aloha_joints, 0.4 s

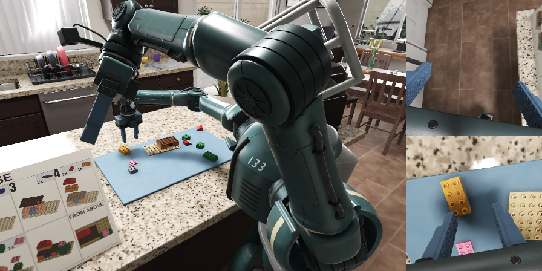R joints 86 69 -85 59 -96 86 47, 487 -597 87, 6 -8 -99, -84 -55 -1, 48. L joints 156 5 -119 79 -61 104 -118, 433 97 451, 39 49 -78, 28 -87 -41, 110. Torso joints 436. Base. Camera 300 500 646, -13 -88 -46, -99 14 1
[2.727, 0.092, -2.073, 1.377, -1.065, 1.824, -2.054, 1.00, 1.505, 1.199, -1.479, 1.031, -1.674, 1.508, 0.823, 0.44, 0.436, 0.000, 0.000, 0.000]

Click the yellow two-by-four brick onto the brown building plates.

[2.726, 0.093, -2.073, 1.381, -1.065, 1.822, -2.052, 1.00, 1.452, 1.088, -1.458, 0.893, -1.703, 1.439, 0.758, 0.44, 0.437, 0.000, 0.000, 0.000]
